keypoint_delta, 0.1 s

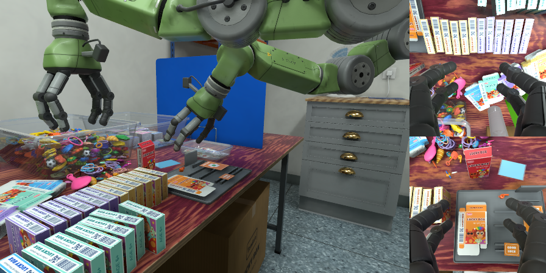R -52 137 645, -50 82 29, 51 1 86, 85, tips 18 -50 147, 18 50 147, -18 50 147, -18 -50 146. L -245 69 482, 0 100 0, -52 0 -85, 64, tips 19 40 147, 18 -40 147, -18 -40 147, -18 40 146. Base. Camera 269, 0 20 98, 100 -1 0

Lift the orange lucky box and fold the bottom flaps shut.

R486504496555534470563529475t500500500i500500500m500500500r500499500 L500500500497500496502500504t500500500i500500500m500500500r500500500 B500500500
